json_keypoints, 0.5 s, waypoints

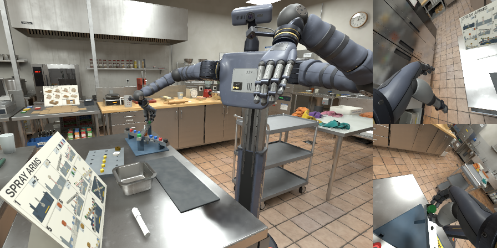R 112 -694 1028, 0 0 -100, -100 -9 0, 22, tips 14 27 125, 24 65 125, 6 62 125, -10 42 56, -22 42 51. L 564 237 1328, 0 0 -100, -100 0 0, 96, tips 15 12 123, 21 -106 124, 4 -106 125, -13 -107 122, -28 -104 102. Base. Camera 1100 383 1392, -77 -58 -26, -60 80 1
{"right": {"points": [112.0, -694.7, 1148.0, 132.4, -692.5, 1027.9, 91.0, -696.2, 1028.0], "thumb": [14.0, 27.2, 124.6], "index": [23.7, 65.3, 125.0], "middle": [5.9, 62.4, 124.9], "ring": [-9.9, 42.4, 55.9], "little": [-21.8, 42.0, 51.0]}, "left": {"points": [563.8, 237.3, 1447.9, 505.7, 237.2, 1328.0, 621.7, 237.3, 1327.8], "thumb": [15.1, 12.0, 123.1], "index": [21.1, -105.7, 124.2], "middle": [4.0, -106.2, 125.3], "ring": [-12.5, -106.9, 121.5], "little": [-28.1, -104.4, 102.2]}, "base": [0.0, 0.0, 0.000]}

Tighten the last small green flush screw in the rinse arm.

{"right": {"points": [111.4, -696.0, 1147.7, 126.9, -675.6, 1027.8, 96.4, -715.3, 1027.5], "thumb": [14.6, 23.8, 124.6], "index": [23.6, 68.8, 125.1], "middle": [6.0, 69.0, 124.9], "ring": [-9.9, 41.2, 61.6], "little": [-21.4, 39.3, 56.7]}, "left": {"points": [563.4, 237.4, 1448.1, 505.3, 237.3, 1328.1, 621.3, 237.4, 1328.0]}, "base": [-0.2, 0.0, 0.000]}
